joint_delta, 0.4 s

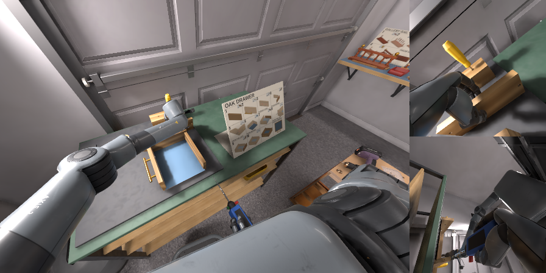R joints 12 66 -109 97 -130 -98 89, 179 -176 55, 98 18 3, -17 81 56, 34, tips 1 22 121, 25 67 124, 6 78 124, -14 68 121. L joints 72 9 -80 51 39 -62 81, 721 -55 80, 1 0 -100, -99 -17 -1, 29, tips 17 -24 123, 26 -70 124, 6 -69 125, -15 -70 121. Torso joints 722. Base. Camera 124 -26 634, 62 -22 -75, -33 -94 0

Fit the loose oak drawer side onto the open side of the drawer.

R500501500501500501499485t514544483i498477491m500484495r501494498 L500501500502499499501492t500496500i500504500m500505500r500507500 B500500500
